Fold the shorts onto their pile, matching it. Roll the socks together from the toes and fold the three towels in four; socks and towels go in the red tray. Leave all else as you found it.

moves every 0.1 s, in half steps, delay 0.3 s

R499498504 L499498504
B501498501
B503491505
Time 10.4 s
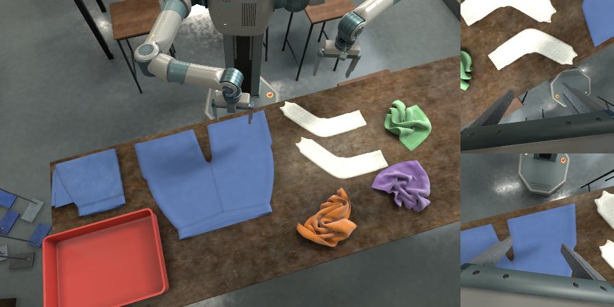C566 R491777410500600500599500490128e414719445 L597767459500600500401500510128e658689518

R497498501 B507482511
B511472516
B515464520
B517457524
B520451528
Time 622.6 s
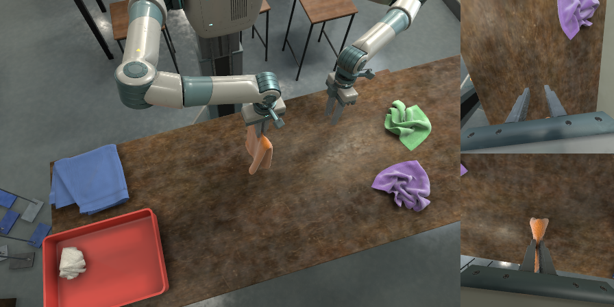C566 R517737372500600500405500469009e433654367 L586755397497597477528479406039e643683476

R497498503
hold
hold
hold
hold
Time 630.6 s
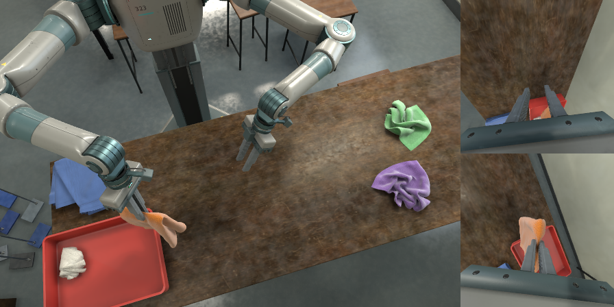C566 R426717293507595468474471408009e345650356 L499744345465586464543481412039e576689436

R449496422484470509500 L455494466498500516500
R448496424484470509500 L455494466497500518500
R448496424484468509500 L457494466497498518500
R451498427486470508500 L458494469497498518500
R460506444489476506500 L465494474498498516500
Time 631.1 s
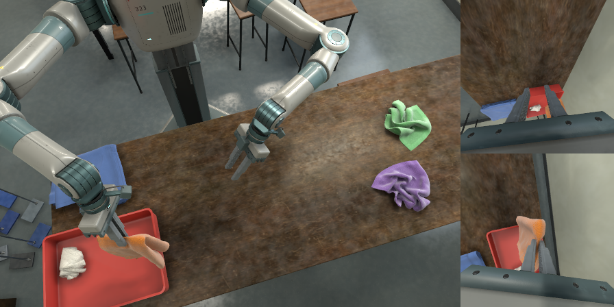C566 R414717275510591461497461408009e341653356 L489743337454580462545485412039e572693430

R471516465493484506500 L469496480501496515500
R477524481496490505500 L473498485502496516500
R480524484496492505500 L477498487504496517500e484512485
R480522484496492505500 L477496487504496517500e482514485
R482522485498492506500 L477496487504496517500e484516487
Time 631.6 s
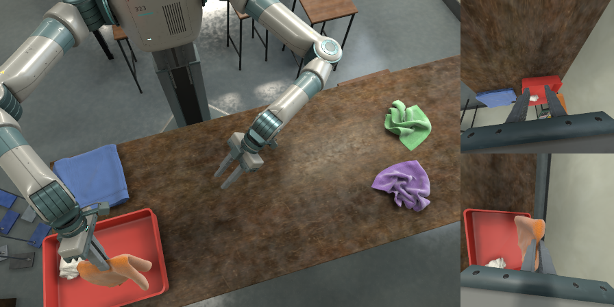C566 R404718260514589456518454413009e339658356 L480743329444573461548491413039e567698426

R487516491499494504500 L484498492
hold
hold
hold
hold
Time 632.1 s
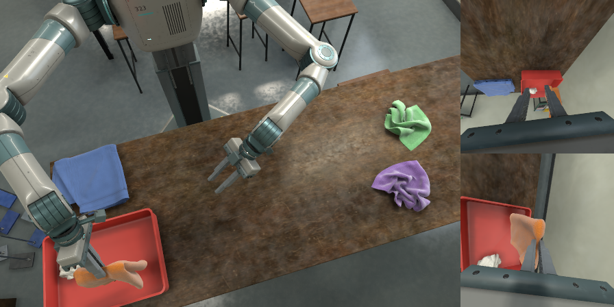C566 R400724256513588455524453415009e340661355 L475743326437567462552500414039e565701424

hold
R503496503 L500498504
R505496504500498500500
L500496504
hold
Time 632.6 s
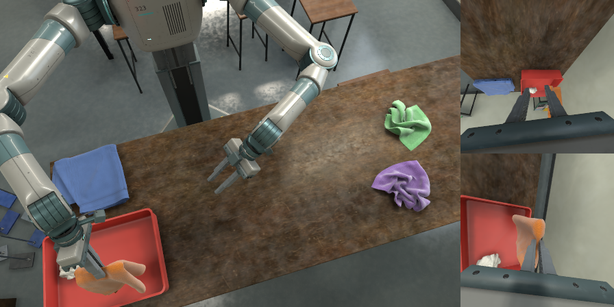C566 R400724256513588455524453415009e339661355 L475743326437567462552500414039e565701424

hold
hold
hold
hold
hold
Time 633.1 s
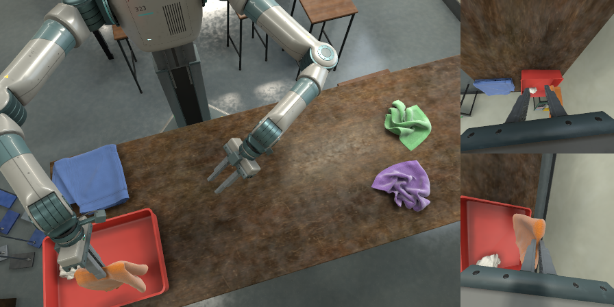C566 R400724256513588455524453415009e340661355 L475742326437567462552500414039e565701424

hold
hold
L499498504
hold
hold
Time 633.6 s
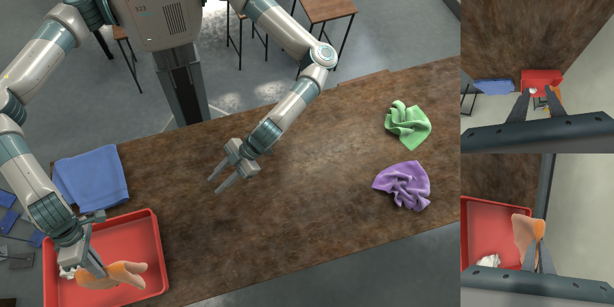C566 R400724256513588455524453415009e340661355 L475742326437567462552500414039e565701424

hold
hold
hold
hold
hold
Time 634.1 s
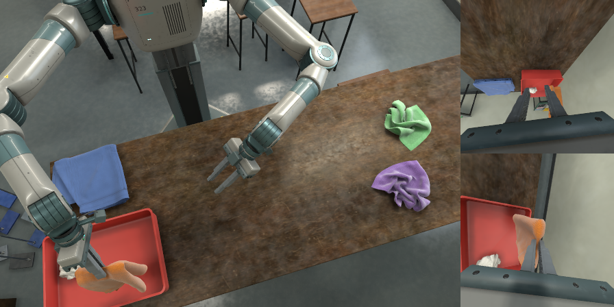C566 R400724256513588455524453415009e340661355 L475742326437567462552500414039e565701424

hold
hold
hold
hold
hold
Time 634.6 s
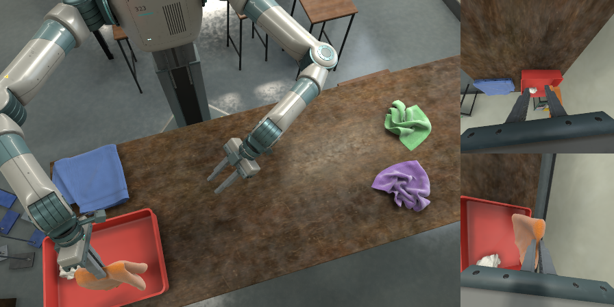C566 R400724256513588455524453415009e340661355 L475742326437567462552500414039e565701424

hold
R498514506
R497532507
R497546507
R497548507
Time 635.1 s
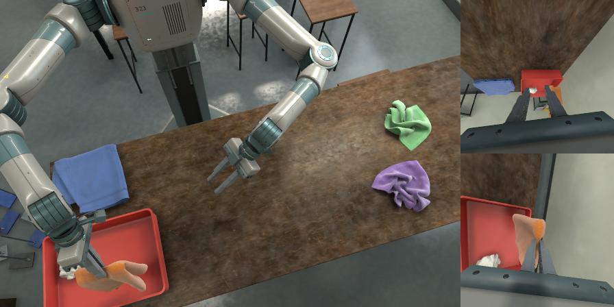C566 R400724256513588455524453415009e340661355 L475742326437567462552500414039e565701424

R497548507
R497548507
R500544500e517522494
R504538491
R506534483
